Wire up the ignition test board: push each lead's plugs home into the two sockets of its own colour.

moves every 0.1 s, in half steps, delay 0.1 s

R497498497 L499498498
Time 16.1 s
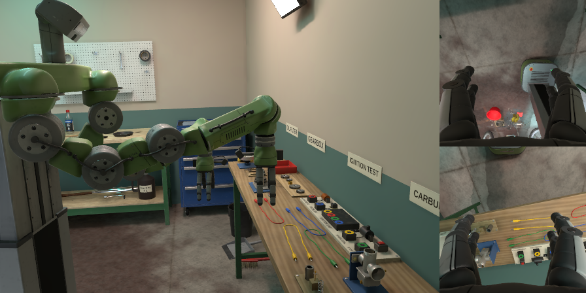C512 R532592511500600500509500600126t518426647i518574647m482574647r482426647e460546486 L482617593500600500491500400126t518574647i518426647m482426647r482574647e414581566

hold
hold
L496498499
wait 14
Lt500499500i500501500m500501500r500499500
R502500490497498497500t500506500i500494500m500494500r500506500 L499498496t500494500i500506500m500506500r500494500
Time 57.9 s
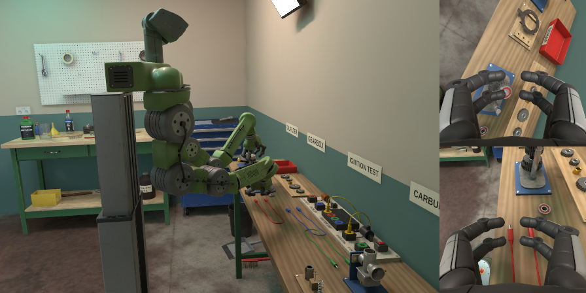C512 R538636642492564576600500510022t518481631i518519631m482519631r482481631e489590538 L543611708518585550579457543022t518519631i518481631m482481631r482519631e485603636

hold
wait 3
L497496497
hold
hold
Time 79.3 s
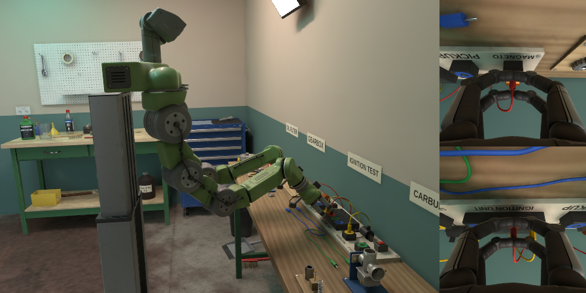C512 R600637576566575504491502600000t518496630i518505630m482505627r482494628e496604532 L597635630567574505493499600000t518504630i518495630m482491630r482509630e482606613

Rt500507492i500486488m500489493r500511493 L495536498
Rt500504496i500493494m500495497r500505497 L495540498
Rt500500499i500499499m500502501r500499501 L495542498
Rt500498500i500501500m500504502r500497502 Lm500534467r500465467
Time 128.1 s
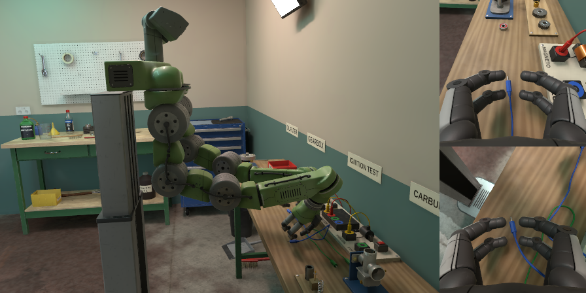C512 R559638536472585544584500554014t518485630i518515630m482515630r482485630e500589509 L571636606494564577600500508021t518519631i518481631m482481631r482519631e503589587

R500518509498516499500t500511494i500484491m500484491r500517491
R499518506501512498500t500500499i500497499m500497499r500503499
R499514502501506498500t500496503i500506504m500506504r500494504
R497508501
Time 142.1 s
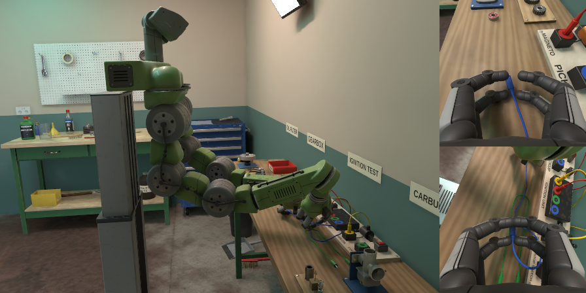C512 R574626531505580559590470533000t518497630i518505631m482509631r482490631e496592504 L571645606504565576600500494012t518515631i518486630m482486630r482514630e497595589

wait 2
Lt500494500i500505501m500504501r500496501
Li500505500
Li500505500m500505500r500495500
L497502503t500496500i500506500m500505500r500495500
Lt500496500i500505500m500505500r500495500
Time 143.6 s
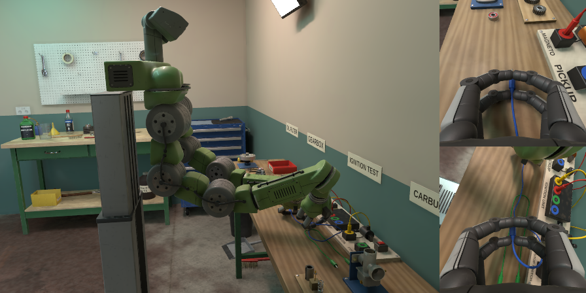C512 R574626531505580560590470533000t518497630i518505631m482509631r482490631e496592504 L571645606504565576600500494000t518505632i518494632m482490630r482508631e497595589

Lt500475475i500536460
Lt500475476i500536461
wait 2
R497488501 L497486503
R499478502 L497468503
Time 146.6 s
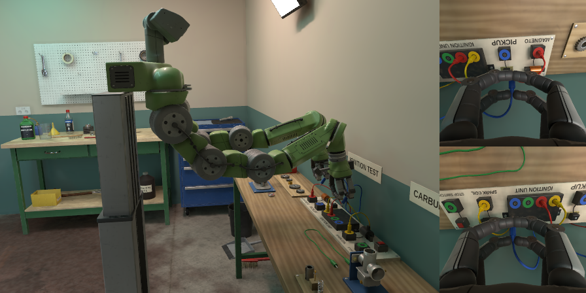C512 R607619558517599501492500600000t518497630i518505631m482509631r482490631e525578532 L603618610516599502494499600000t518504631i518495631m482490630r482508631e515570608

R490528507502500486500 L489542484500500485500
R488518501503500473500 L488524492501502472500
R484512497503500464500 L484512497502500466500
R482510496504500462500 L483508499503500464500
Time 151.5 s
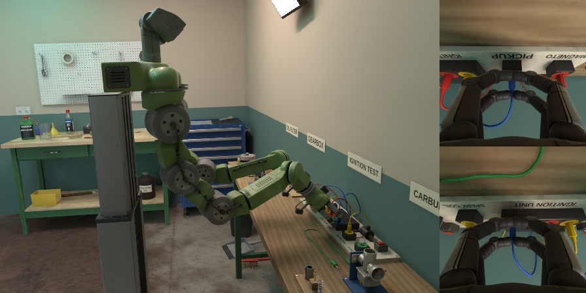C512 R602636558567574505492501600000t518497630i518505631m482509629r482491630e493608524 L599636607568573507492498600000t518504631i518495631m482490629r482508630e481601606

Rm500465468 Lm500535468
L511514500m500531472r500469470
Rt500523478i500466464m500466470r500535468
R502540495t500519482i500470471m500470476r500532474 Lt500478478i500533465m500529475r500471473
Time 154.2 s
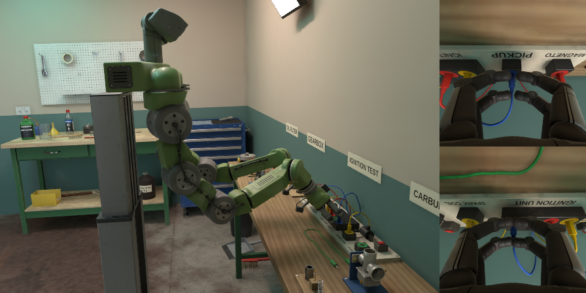C512 R603635558565576504491502600000t518495631i518506631m482505627r482493630e494607524 L599634607566575507492497600009t518513630i518488630m482488630r482513630e482600606

Rm500487493 Lm500499500
Rt500513492i500480487r500517489
Rt500514491i500479486m500486492r500518488
Rt500514490i500479485m500485491r500519487
Rt500514490i500479485m500484491
Rt500515489i500478484m500484490r500520486
Ri500477483m500483489
Rr500521485
Rt500516488i500476482m500482488r500522484
Ri500475481m500481487
Rt500517487i500475480r500523483
Ri500474479m500480486r500524482 L501502498497500501500
Rt500517486 L499504497497500503500
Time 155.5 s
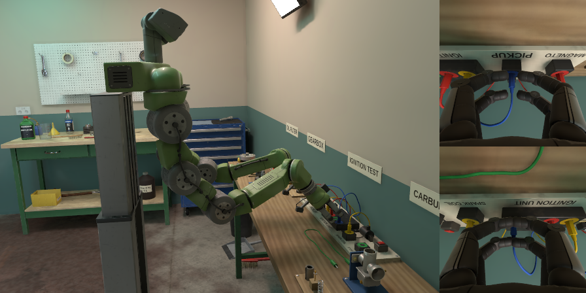C512 R603635558565576504491502600000t518496631i518505631m482505627r482493630e494607524 L599635607566575507492498600012t518514630i518486630m482485630r482515630e482600606

Rt500518486i500473478m500479485r500525481 L499504497497500503500
Rt500518485i500473477m500478484r500525480 L501502498497500503500
Ri500472477r500526480 L500500500
Rt500519484i500471476m500477483r500526479
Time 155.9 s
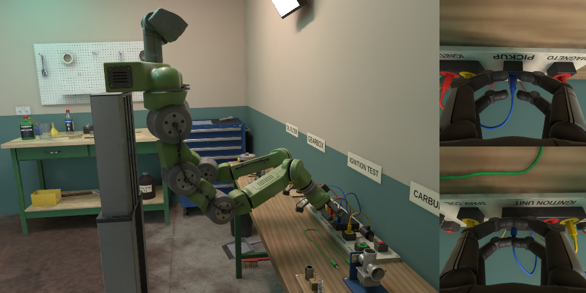C512 R603635558565576504491502600000t518496631i518505631m482505627r482493630e494607524 L599635607564577505492500600012t518514630i518486630m482485630r482515630e483599606

Ri500471475m500477482r500527478
Rt500520483i500470474m500476481
Rr500528477
Ri500470473m500475480r500528476
Rt500521482i500469472r500529475
Ri500469472m500474479
Rt500521481i500468470m500474478r500529474 L500500500
Rt500522480m500473477r500530473
Ri500467469m500473476
Ri500467468m500472476r500531472
Rt500523479i500466467m500472475
Rm500471474r500531471 Lt500496500i500503500m500503500r500497500
Rt500523478i500466466m500471473r500532470 Lt500495500i500505500m500505500r500495500
Rt500524478i500465465m500470473 Lt500495500
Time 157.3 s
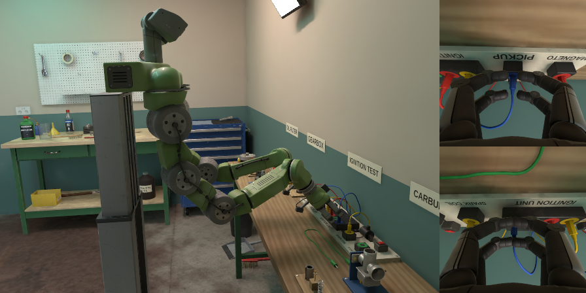C512 R602635558565576504491502600000t518496631i518505631m482505628r482495628e494607524 L599635607564577505492500600009t518512630i518487630m482486630r482514630e483599606

Rm500470472 Lt500496500i500505500m500505500r500495500
Rt500524477i500465464 Lt500497500i500505500m500505500r500495500
Ri500464463m500469471r500532470 Lt500497500i500505500m500505500r500495500
Rt500524476m500469470r500532469 Lt500496500i500505500m500500499r500501500
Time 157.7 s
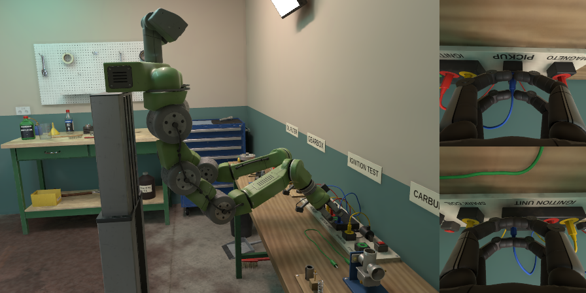C512 R602635558565576504491502600000t518497630i518505631m482505628r482495628e494607524 L599635607564576505492500600000t518507631i518493630m482491631r482509631e483599606

Lt500496500i500505500m500500499r500500499
Lt500495500i500506500
Lt500494499i500506499
Lt500498498i500504497m500502499r500499499
Lt500492492i500514489m500512493r500488493
Lt500489490i500518486m500516490r500485490
Lt500486489i500522483m500520486r500480487
Lt500478481i500532470m500531473r500469474
Lt500475476i500536461m500535465r500465466
Lt500475475r500465465
Lt500476476i500535462m500535464
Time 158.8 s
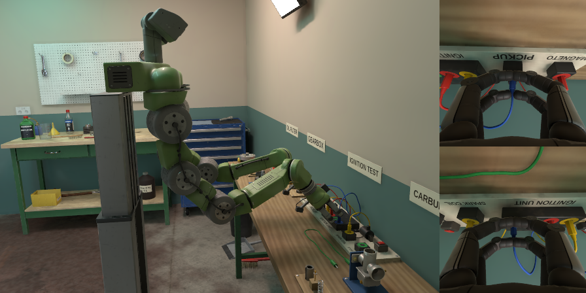C512 R602635558565576504491502600000t518497630i518505631m482505628r482495628e494607524 L599635607564576505492500600000t518504630i518495631m482490631r482509631e483599606

hold
L501500498i500535463
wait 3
L498506499
L498512499
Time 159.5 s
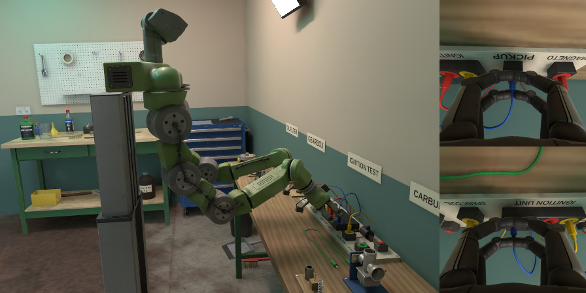C512 R602635558565576504491502600000t518497630i518505631m482505628r482495628e494607524 L599635607564576505492500600000t518504630i518495631m482490631r482509630e483600606

L498518499
L498524499
L497528501r500465466
L496534500
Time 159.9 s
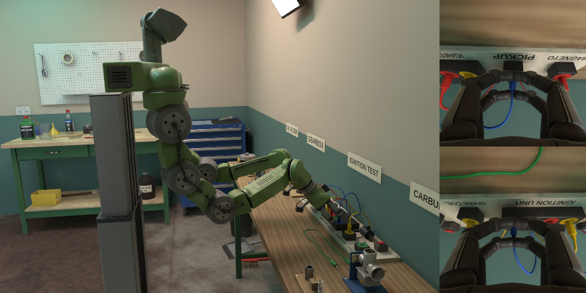C512 R602635558565576504491502600000t518497630i518505631m482505628r482495628e494607525 L599636607566575505492500600000t518504630i518495631m482490630r482509630e482600606

L496540500m500536465
L496544500
L496544500r500465467
Lm500536466
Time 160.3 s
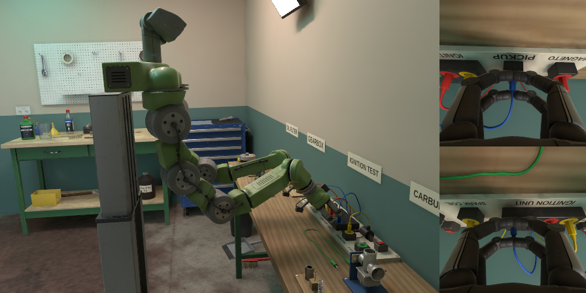C512 R602635558565576504491502600000t518497630i518505631m482505628r482495629e495607525 L599636607567574505492501600000t518504630i518495631m482490630r482509629e482600606

Lt500477478i500533465m500535468r500466469
Lt500481482i500530471m500531474r500469475
L496544500t500484485i500525477m500527480r500473481
Lt500488489i500520483m500523485r500478486
L496550500t500492492i500514488m500518490r500483491
L496552500t500497495i500508493m500512494r500488495
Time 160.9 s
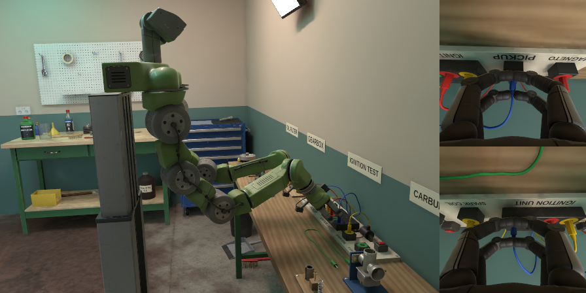C512 R602635558565576504491502600000t518497630i518505631m482505628r482495629e495607525 L599636606567574505492501600000t518505630i518496630m482491629r482510629e482601606

L495552502t500501498i500501498m500506499r500494499
L495548502t500502500i500499500m500504501r500495501
L495536502m500504501
L497522501
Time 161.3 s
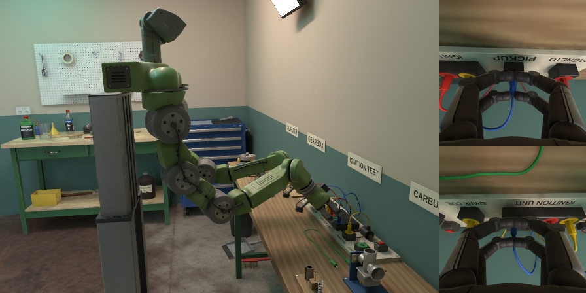C512 R602635558565576504491502600000t518497630i518505631m482505628r482495629e495607525 L599636606567574505492501600000t518508629i518494629m482491628r482510627e482601606

L499510502t500496497i500507495m500510497r500489497
L500500500t500486489i500520483m500523486r500476486
L502496501t500483485i500524477m500528478r500471478
L503494499t500488491i500518485m500524483r500475483
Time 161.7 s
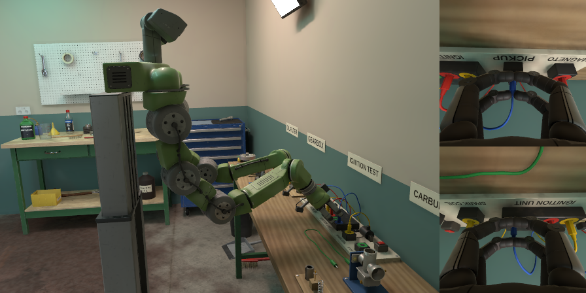C512 R602635558565576504491502600000t518497630i518505631m482505628r482495628e494607524 L599636607565576505492500600000t518506627i518496627m482491630r482509630e483600606

Lt500492494i500513490m500520487r500480487
Lt500497498i500507495m500515492r500486492
Lt500501500i500501499m500509496r500492496
Lt500504502i500496502m500504498r500496498
hold
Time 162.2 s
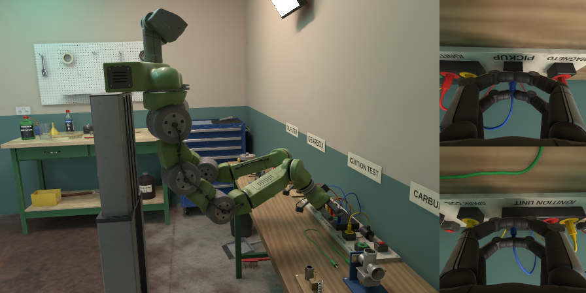C512 R602635558565576504491502600000t518497630i518505631m482505628r482495629e494607524 L599636607564577505492500600000t518507628i518495627m482491631r482509631e483599606

Lt500501500i500499500m500505497r500494497
Lt500488492i500516488m500520486r500479486
Lt500479483i500529474m500531472r500469472
Lt500479482i500529471m500534465r500465465
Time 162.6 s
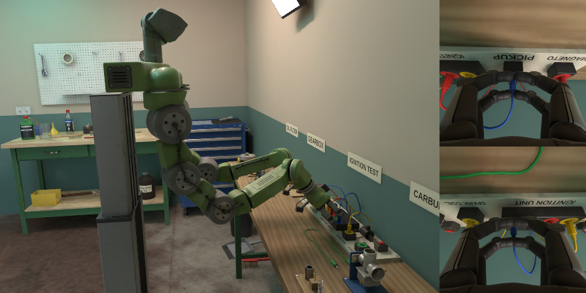C512 R602635558565576504491502600000t518497630i518505631m482505628r482495629e494607524 L599635607564577505492500600000t518507627i518495627m482491631r482509631e483599606

Lt500483486i500525477m500531471r500468471
Lt500487489i500521482m500528477r500472477
Lt500491493i500516488m500523483r500476483
Lt500495496i500511492m500518488r500481488
Lt500499498i500505496m500513492r500487492
Lt500503501i500499500m500507496r500493496
Lt500504503i500496503m500504498r500496498
Lt500503502
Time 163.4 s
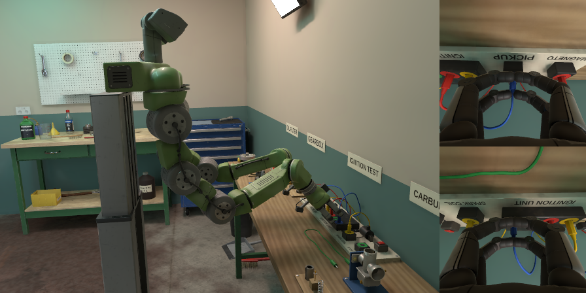C512 R602635558565576504491502600000t518497630i518505631m482505628r482495629e494607524 L599635607564577505492500600000t518509628i518494627m482491631r482509631e483599606

Lt500499500i500501500m500507496r500493496
Lt500487491i500518486m500521484r500478484
Lt500478482i500529471m500532470r500468470
Lt500479482i500528471m500534465r500465465
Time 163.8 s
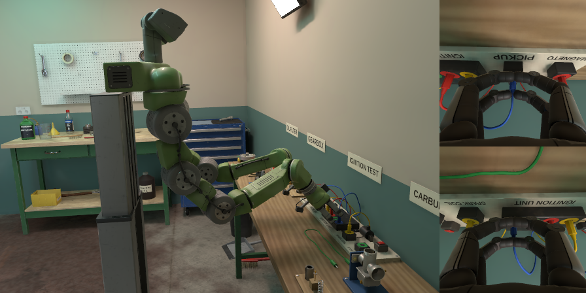C512 R602635558565576504491502600000t518497630i518505631m482505628r482495628e494607524 L599635607564577505492500600000t518506627i518495627m482491631r482509631e483599606

Lt500483486i500525477m500531471r500468471
Lt500487490i500521482m500528477r500472477
Lt500491493i500516488m500523483r500476483
Lt500495496i500511492m500518488r500481488
Lt500499498i500505496m500513492r500487492
Lt500502501i500499500m500507496r500493496
Lt500504503i500496503m500504498r500496498
Lt500503502
Lt500499500i500501500m500507496r500493496
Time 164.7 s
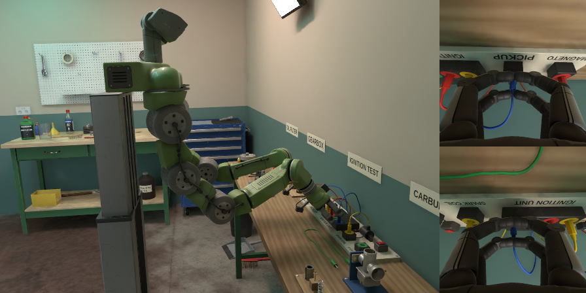C512 R602635558565576504491502600000t518497630i518505631m482505628r482495629e494607524 L599635607564577505492500600000t518509629i518493628m482491631r482509631e483599606

Lt500487491i500518486m500521484r500478484
Lt500478482i500529471m500532470r500468470
Lt500479481i500529470m500535464r500465464
Lt500482484i500527474m500533468r500467468
Lt500485488i500523479m500530474r500470474
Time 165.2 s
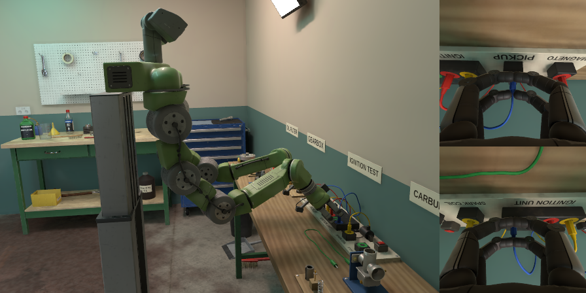C512 R602635558565576504491502600000t518497630i518505631m482505628r482495629e494607524 L599635607564577505492500600000t518506626i518496626m482491631r482509631e483599606

Lt500489491i500519484m500526479r500474479
Lt500493494i500514489m500521485r500478485
Lt500497497i500508494m500516490r500483490
Lt500501500i500503499m500510494r500489494
Lt500504503i500496503m500504498r500496498
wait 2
Lt500491494i500512491m500516489r500484489
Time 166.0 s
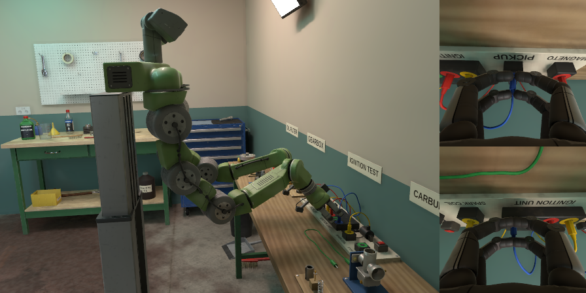C512 R602635558565576504491502600000t518497630i518505631m482505628r482495629e494607524 L599635607564577505492500600002t518510629i518492629m482491631r482509631e483599606

Lt500481485i500526477m500528476r500471476
Lt500477480i500530468m500535464r500465464
Lt500482485i500526475m500532469r500467469
Lt500486489i500522481m500529476r500471476
Lt500490492i500518486m500525481r500475481
Lt500493495i500513491m500520486r500480486
Lt500497498i500507495m500514491r500485491
Lt500502500i500501499m500508495r500491495
Lt500504502i500496502m500504498r500496498
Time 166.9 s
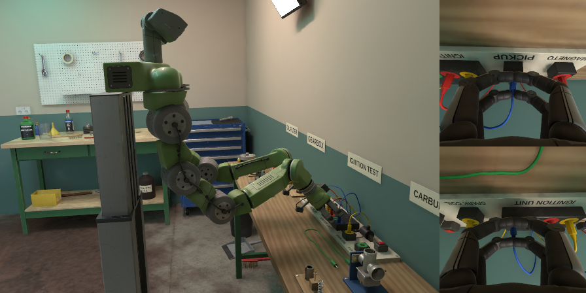C512 R602635558565576504491502600000t518497630i518505631m482505628r482495629e494607524 L599635607564577505492500600000t518506627i518495627m482491631r482509631e483599606

hold
hold
Lt500492496i500511494m500515491r500485491
Lt500482487i500525480m500527478r500472478
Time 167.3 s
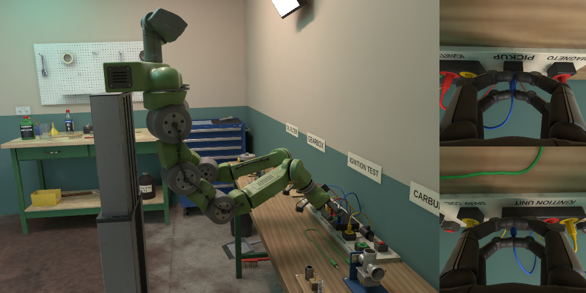C512 R602635558565576504491502600000t518497630i518505631m482505628r482495628e494607524 L599635607564577505492500600001t518510629i518492629m482491631r482509631e483599606

Lt500477480i500531468m500535464r500465464
Lt500481484i500527474m500533469r500467469
Lt500485488i500523480m500530475r500470475
Lt500489491i500519485m500525480r500474480
Lt500493494i500514489m500521485r500479485
Lt500497497i500508494m500516490r500484490
Lt500501499i500502498m500510494r500490494
Lt500504502i500496502m500504498r500496498
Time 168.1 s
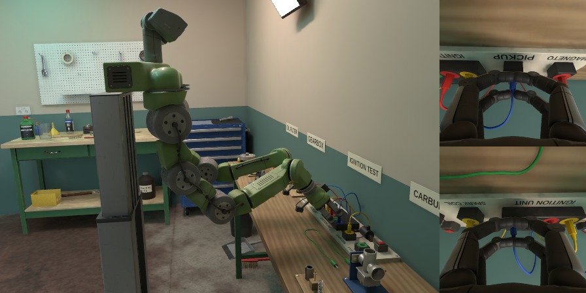C512 R602635558565576504491502600000t518497630i518505631m482505628r482495629e494607524 L599635607564577505492500600000t518507627i518496627m482491631r482509631e483599606

hold
hold
Lt500491495i500512492m500516489r500484489
Lt500481486i500526478m500528476r500471476
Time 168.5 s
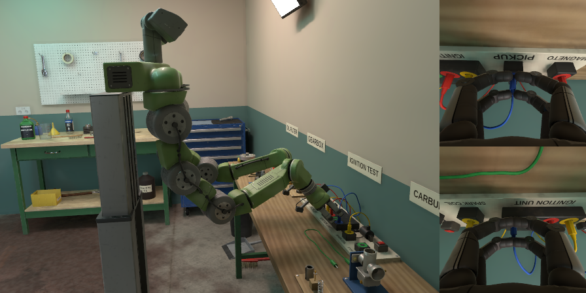C512 R602635558565576504491502600000t518497630i518505631m482505628r482495628e494607524 L599635607564577505492500600000t518508628i518494627m482491631r482509631e483599606

Lt500477480i500531468m500535464r500465464
Lt500482485i500527475m500533469r500467469
Lt500485489i500523480m500529475r500470475
Lt500489491i500519485m500525480r500474480
Lt500493494i500514489m500521485r500479485
Lt500497497i500508494m500515490r500484490
Lt500501500i500502499m500510495r500490495
Lt500504502i500496502m500503498r500496498
hold
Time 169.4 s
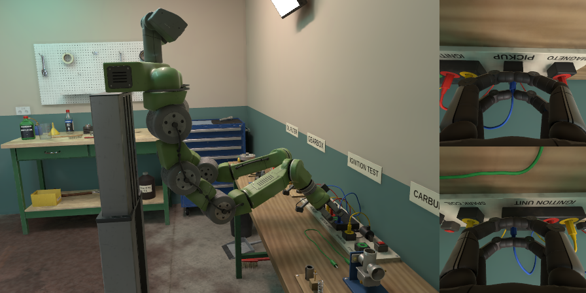C512 R602635558565576504491502600000t518497630i518505631m482505628r482495629e494607524 L599635607564577505492500600000t518508627i518495627m482491631r482509631e483599606

Li500497502
Lt500492496i500511494m500515491r500485491
Lt500482487i500525480m500527478r500473478
Lt500477480i500531468m500535465r500465465
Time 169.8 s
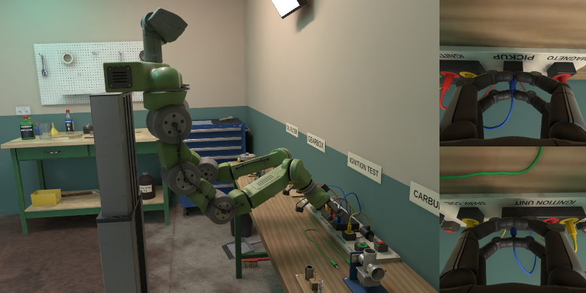C512 R602635558565576504491502600000t518497630i518505631m482505628r482495628e494607524 L599635607564577505492500600000t518507627i518495627m482491631r482509631e483599606

Lt500481484i500527473m500533468r500467468
R500500500500500500500 Lt500485487i500523479m500530474r500470474
Lt500489491i500519484m500526480r500474480
Lt500493494i500514489m500521485r500478485
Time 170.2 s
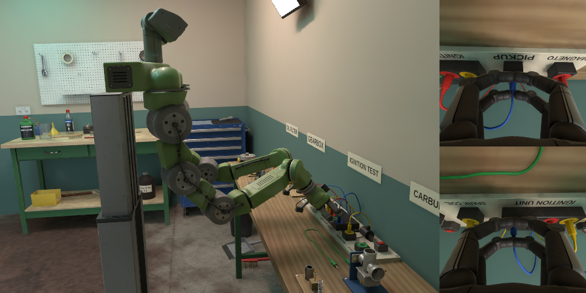C512 R602635558565576504491502600000t518497630i518505631m482505628r482495629e494607524 L599635607564577505492500600000t518506627i518496627m482491631r482509631e483599606

Lt500496497i500509494m500516490r500484490
R498500499 Lt500500499i500503498m500510494r500489494
Lt500504502i500497502m500504498r500496498
R500498500 Li500496502
hold
R498500499 Lt500499501i500500501
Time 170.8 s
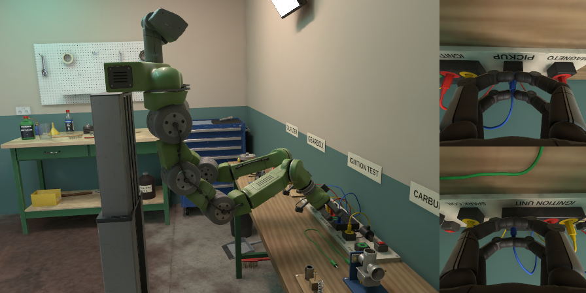C512 R602635558565576504491502600000t518497630i518505631m482505628r482495629e494607524 L599635607564577505492500600001t518510628i518493628m482491631r482509631e483599606

Lt500497500i500502500
Lt500497500i500504500
Lt500497500
Li500503500
Rt500521480i500468469m500472475r500528474 Lt500499500i500501500m500502499r500497499
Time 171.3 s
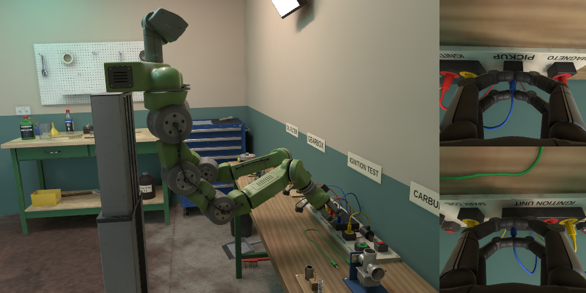C512 R602635558565576504491502600000t518497630i518505631m482505628r482495629e494607524 L599635607564577505492500600000t518507630i518494630m482491631r482509631e483599606

Rt500507491i500484486m500488490r500512489 Lt500506501i500493501m500497500r500503500
Rt500490500i500506498m500507500r500493500 Lt500513502i500486501m500492500r500508500
Rt500485500i500514500m500514502r500486502 Lt500513500i500486500m500490500r500509500
Rm500517504 Lt500508500i500490500r500508500
Rm500512503 Li500496500r500504500
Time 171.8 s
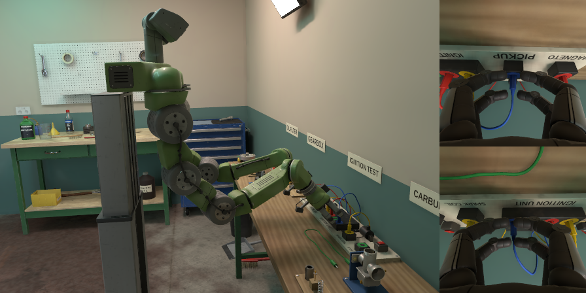C512 R602635558565576504491502600016t518483630i518515630m482516629r482485630e494607524 L600635607564577505492500600024t518520630i518481630m482482630r482517630e483599606

Rm500504501 Lt500499500
Lt500499500
R498498499m500499500 Li500501500
Rm500499500
Lt500499500
hold
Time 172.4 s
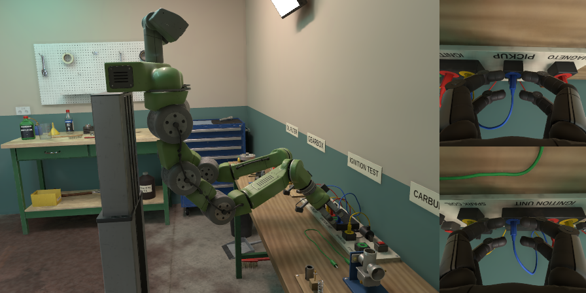C512 R602635558565576504491502600022t518481630i518519630m482519630r482481630e494607524 L600635607564577505492500600023t518519630i518480630m482481630r482519630e483599606

R498498499
hold
R492494499
R483486499
R464468497499500502500 L489492500
R447446496497500501500 L475484498
